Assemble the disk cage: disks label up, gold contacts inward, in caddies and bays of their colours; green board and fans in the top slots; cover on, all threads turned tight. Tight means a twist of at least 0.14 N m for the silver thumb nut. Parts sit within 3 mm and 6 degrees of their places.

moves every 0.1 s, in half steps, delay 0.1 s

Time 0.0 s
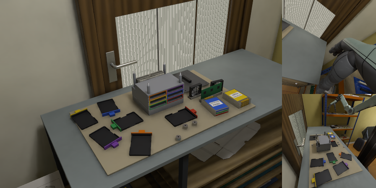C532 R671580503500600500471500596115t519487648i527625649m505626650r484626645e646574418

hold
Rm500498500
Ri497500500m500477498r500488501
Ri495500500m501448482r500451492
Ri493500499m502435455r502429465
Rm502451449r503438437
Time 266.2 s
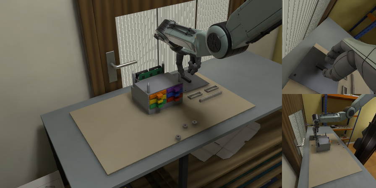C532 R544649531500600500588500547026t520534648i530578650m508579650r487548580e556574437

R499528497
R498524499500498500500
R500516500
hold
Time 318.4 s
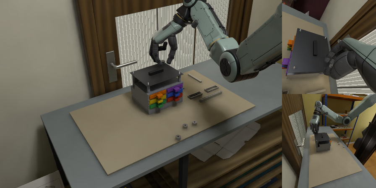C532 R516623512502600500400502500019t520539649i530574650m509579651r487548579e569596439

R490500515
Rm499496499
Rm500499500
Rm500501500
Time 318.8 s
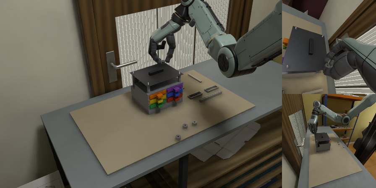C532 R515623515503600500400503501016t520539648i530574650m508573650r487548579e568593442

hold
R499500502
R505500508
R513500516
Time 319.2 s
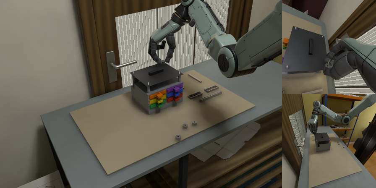C532 R515623515503600500400503501017t520538649i530574650m508574650r487548579e568593442

R512500524
R507500531
R497500525i499495499
R487500510i499494499
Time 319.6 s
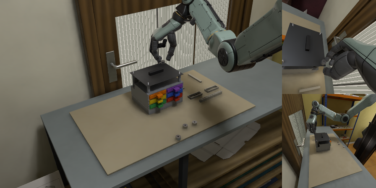C532 R516623520502600500400502501018t520538649i531577651m508574650r487548579e568590445

R485500490i500497499
R486498475i501500500
R488500470i500501500
R494500470
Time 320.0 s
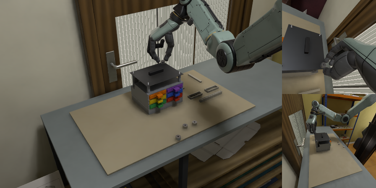C532 R514623517503600500400503501016t519538649i531573650m508574650r487548579e567590445

R497500469t502501500
R498502465
R502502467t505505500
R511500476
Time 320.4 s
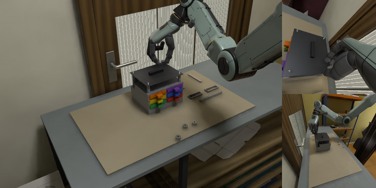C532 R513623511502600500400502501018t519536649i530574650m508574650r487548579e567595440

R519500496t501501500
R518502514t499500500
R511500526t499499500
R504500529
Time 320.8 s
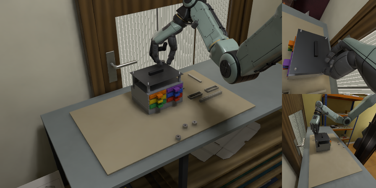C532 R516623510502600500400502500017t520539649i530574650m509577651r487548579e569597438

R495500524m499495499
R491500513
R493500506m500496499
Rm500500499
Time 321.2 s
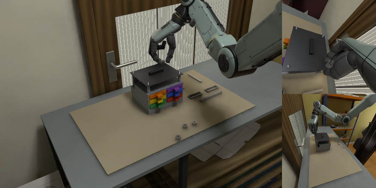C532 R515623515503600500400503501016t520538649i530574650m508574650r487548579e568593442

Rm500501500
hold
Rt500502499i500499500m500499500
R500502500500504500500t500506500i500496500m500495500
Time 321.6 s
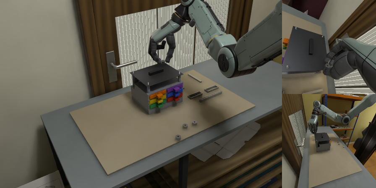C532 R515623515503600500400503501017t520538649i530574650m508574650r487548579e568593442

R500502500500506500500
R498500499500504500500t500499500i500496500m500496500
R498500499500502500500t500501499i501500500m501500500
R498502499500502500500t501514495i499495498m500495497r500500499
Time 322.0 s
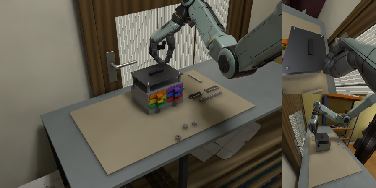C532 R515623515503600500400503504011t520539649i531570650m508570650r487548579e568594441

R500502500500502500500t503527491i498490496m499490495r500500496
R500500500500502500500t503528490i498489496m499489495
R498498499500502500500t503529488i498488495m499489495r500500496
Rt503531487i497486494m499488494r500500497
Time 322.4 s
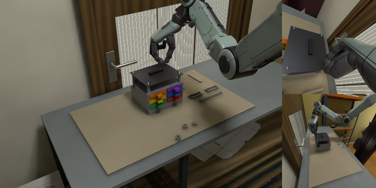C532 R515623515503600500400503506007t520543648i531569649m508568649r487548576e568594441

Rt503532486i497485494m499487494r500500497
R498498499500502500500r500501497
R497500501500508500500r500501497
R497500501500532500500
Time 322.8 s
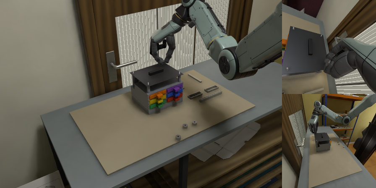C532 R515624515503600500400503507005t520543648i531569649m507567649r487549572e568595441

R496498499502556501500m500489494r500501497
R496498500502568501500
R497500501500564500500
R497498501500540500500t506532486r500501498
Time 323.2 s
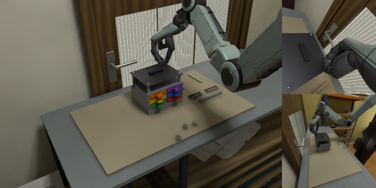C532 R515624514502600499411503546005t517543648i531568649m507568649r487550569e569601433

R497498503502516501500
Rt508532486i497487495m500486493
hold
R497498503500504500500
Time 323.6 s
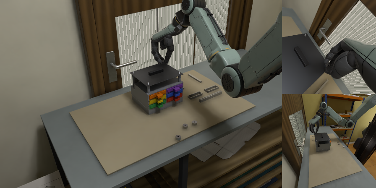C532 R515624514502600499418502557005t516544648i531567649m508569649r487551567e568603429

R497498503500520500500
R497498501500536500500t509532486r500501500
R497498501500544500500
R497500503501544498500
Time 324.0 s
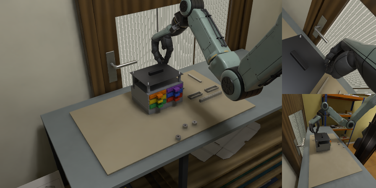C532 R515624514501600498429502571006t517543648i531568649m509569649r487552567e568605427

R497498503501528498500
Rt510533486m498485493
hold
hold
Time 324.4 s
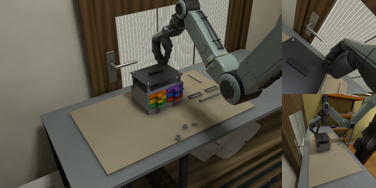C532 R515624514502600498442503581006t517543648i531567649m508569649r487552567e566606425

R499498504502520501500
R499500504500540500500
R499498504500548500500t511533485i497487494
R499498504500544500500
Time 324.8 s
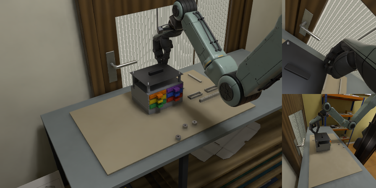C532 R515624514501600497457503590005t517543648i531567649m507569649r487552567e565606423

R499498504502528501500
hold
Rt513533486
R500498504
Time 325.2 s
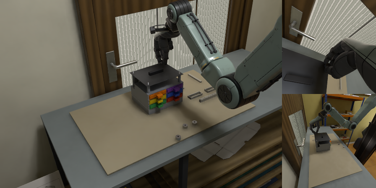C532 R515624514500600498473502596005t516544648i531567649m507569649r487552567e563607421

R500498504500504500500
R500498504500516500500
R500498504500528500500
R500498504500532500500t514533486
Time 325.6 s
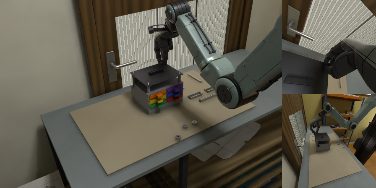C532 R515624514500600497480503598005t516544648i531567649m507569649r487552567e563607421

R499498504501532498500
R500498504501522498500
hold
hold
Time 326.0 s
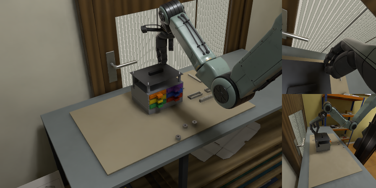C532 R515624514500600497497503600005t516543648i531567649m507569649r487552567e560606421

R500498504500514500500t515533485i496487494
R500498504500528500500
R500498504500534500500
R501498503500532500500
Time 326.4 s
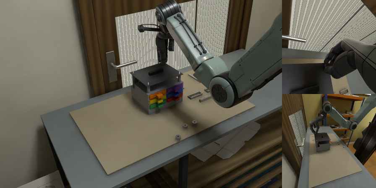C532 R515624514500600497509503600006t516543648i530567649m507569649r487552567e558605421

R503498503500522500500
Rt516533485i497486494
hold
hold
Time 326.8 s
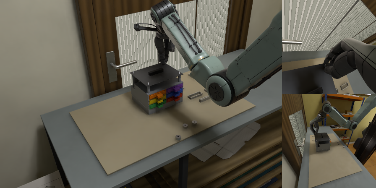C532 R515624514500600497521503598006t516543648i530567649m507569649r487552567e556604422

Rt509518494i498493497m500492496
Rt499500500i499500500m500499500
R503496503t500499500i500501500m500501500
R503494503i500501500
R502482501t502501500i500501500m500501500
R502470494500500500500t502501500i500501500m500501500
